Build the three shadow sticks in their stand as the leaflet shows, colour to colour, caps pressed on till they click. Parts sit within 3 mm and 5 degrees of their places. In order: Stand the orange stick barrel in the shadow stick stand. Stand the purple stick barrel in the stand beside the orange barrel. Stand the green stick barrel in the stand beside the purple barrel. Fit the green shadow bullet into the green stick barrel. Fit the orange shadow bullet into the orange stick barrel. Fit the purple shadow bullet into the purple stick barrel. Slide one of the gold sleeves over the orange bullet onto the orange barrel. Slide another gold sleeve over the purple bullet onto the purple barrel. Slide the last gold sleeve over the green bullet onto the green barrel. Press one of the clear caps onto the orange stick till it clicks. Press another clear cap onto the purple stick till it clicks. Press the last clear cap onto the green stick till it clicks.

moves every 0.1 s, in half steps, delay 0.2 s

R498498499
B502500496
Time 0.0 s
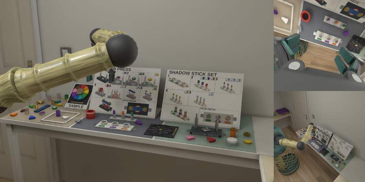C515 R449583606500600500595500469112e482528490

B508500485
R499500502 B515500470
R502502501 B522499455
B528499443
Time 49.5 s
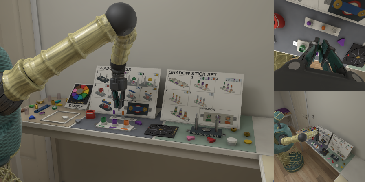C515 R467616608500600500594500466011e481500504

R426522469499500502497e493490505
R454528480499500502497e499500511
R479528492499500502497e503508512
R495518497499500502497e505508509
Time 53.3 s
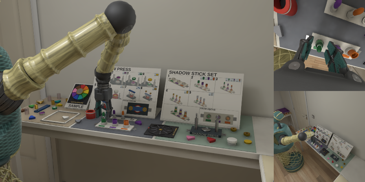C515 R452626601498600500594502466046e480500507

R510442512e492486480
R529448527e496494494
R546466542498500499500e500502513
R559484558e505510531
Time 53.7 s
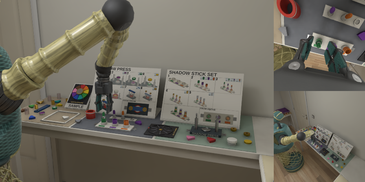C515 R455616604498600500594502466046e479497504

R564492565e507516541
R567500564501500498500e507518546
R564506560e508520544
R551522542e509524536
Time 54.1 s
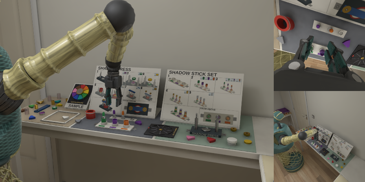C515 R468614617498600499594501466046e480500512

R532536520e510524525
R515538505e508518515
R504528502e505510509
R497514501501500498500e502506505
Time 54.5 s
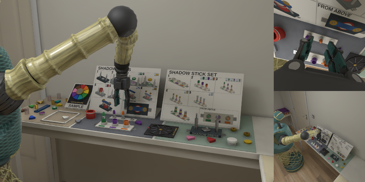C515 R476620623499600499594501466046e482505518

hold
hold
R500500500
hold
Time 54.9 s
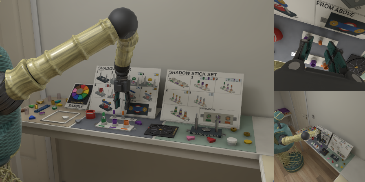C515 R476622623499600500594500466046e482506519

hold
R502512501
R503524499
R503536499
R503540499e507518512
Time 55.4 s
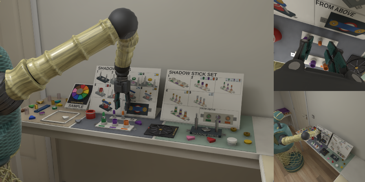C515 R477624623499600500594500466046e483507520

R500536500e508518511
R497528501e505512507
R497518501e504508506
R500510500e501504503
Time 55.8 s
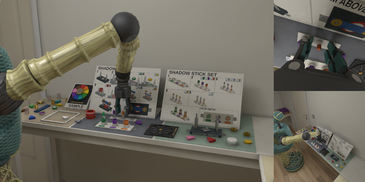C515 R477632623499600500594501466046e484510522

Re500502500
hold
R500498500501500498463
hold
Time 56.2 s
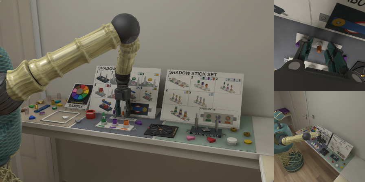C515 R477633623499600500594500466046e484511523

hold
hold
R499500502500500500497
hold
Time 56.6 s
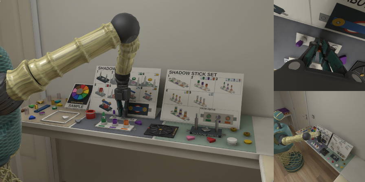C515 R477633623500600500594500466011e484511523

R498500499500500500497
hold
R500500500
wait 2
R499486502
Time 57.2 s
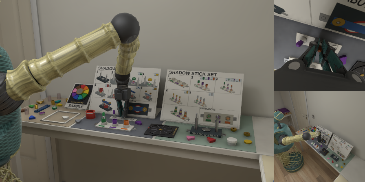C515 R477633623500600500594500466011e484510523

R498468499
R499438493e494476471
R502422481e493472454
R508432457e494472435
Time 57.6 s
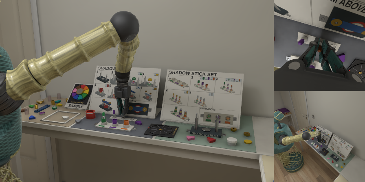C515 R477627622500600500594500466011e483508520

R513458428e497484419
R517480406e501494402
R517494397e502502394
R517508401e503510403
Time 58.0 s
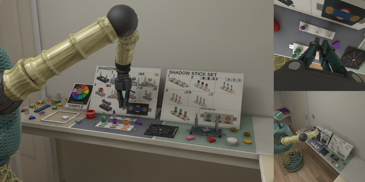C515 R479616608500600500594500466011e483503502

R514518416e503516421
R507526448e503516457
R502528477e505514489
R500520496e505508504
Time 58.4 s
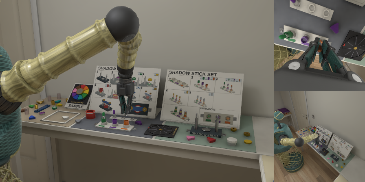C515 R482619591500600501594501466011e483506485

Re502502505
hold
hold
hold
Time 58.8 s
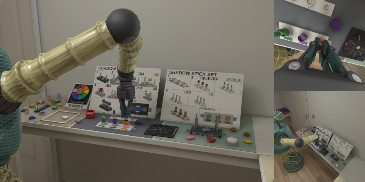C515 R482622590500600500594500466011e484507485

R497504501
R497508501
R498510499
R498510499
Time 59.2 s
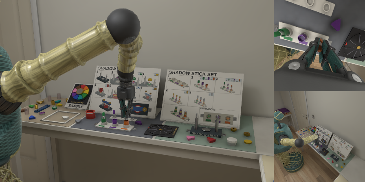C515 R482623590500600500594500466011e484507486

R498510499
R499508502
R499508502
R500510500
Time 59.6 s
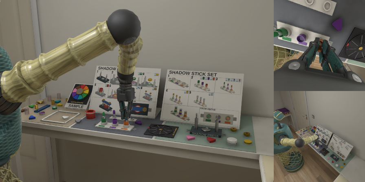C515 R482625590500600500594500466011e484508487

R500510500
R499510502
hold
hold
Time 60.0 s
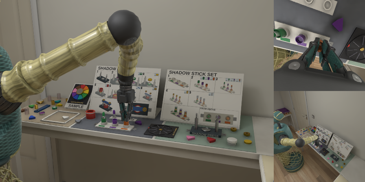C515 R482627590500600500594500466011e485508488

R500500500
hold
hold
hold
R499500502500500500535
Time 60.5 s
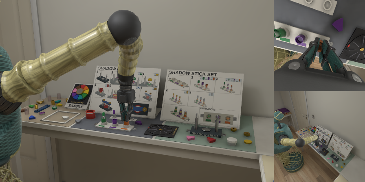C515 R482627590500600500594500466011e485508487

hold
hold
hold
hold
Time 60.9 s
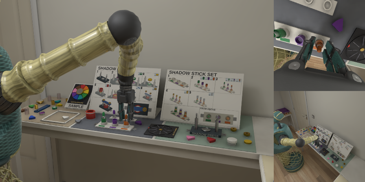C515 R482627590500600500594500466046e485508488

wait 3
R498488499
R497474501
R496450505
R493432514e486476493
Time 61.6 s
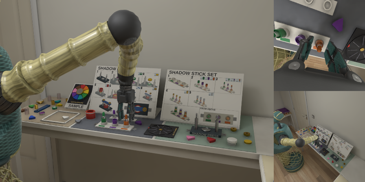C515 R482626590500600500594500466046e484507487

R484442532e488476516
R475464552e492478547
R467492573498498499500e495482578
R460510587e498490599
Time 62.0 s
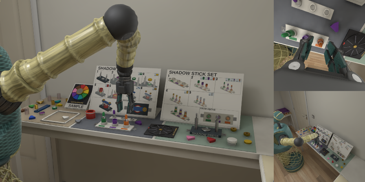C515 R480614595500600500594500466046e481502490

R454518594e497496607
R454520591e494500604
R456526581e492506594
R461532572
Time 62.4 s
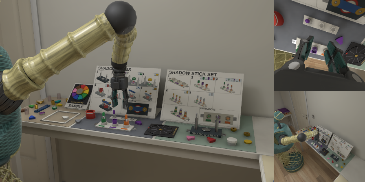C515 R471616613500600499594499466046e480500512

R471526550502500501500
R481516531
R490508511
hold
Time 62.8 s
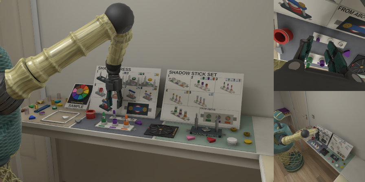C515 R464621627500600499594499466046e478502526

hold
hold
R501512498
R503526499
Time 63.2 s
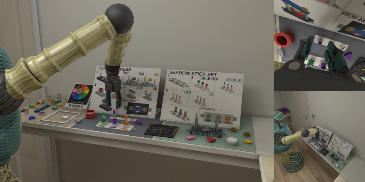C515 R464622628500600500594500466046e478502527

R502536501e510522512
R502540501
R500536500
R500528500
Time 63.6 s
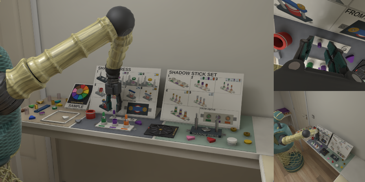C515 R464629628500600500594500466046e480506529

R500518500
R500510500
R500504500
hold
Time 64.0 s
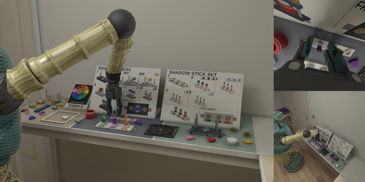C515 R464633628500600500594500466046e480507531

R498500499500500500463
hold
hold
hold
